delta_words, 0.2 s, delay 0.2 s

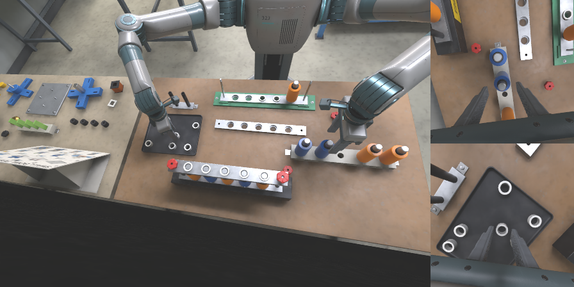R -323 798 404, 0 100 0, 35 0 -94, 43. L 294 686 277, 0 100 0, 16 0 99, 68. Base. Camera 844, -15 91 39, 99 16 0

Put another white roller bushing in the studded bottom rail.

R right 0 L left 1 down 14 tipaway 0 B500500500
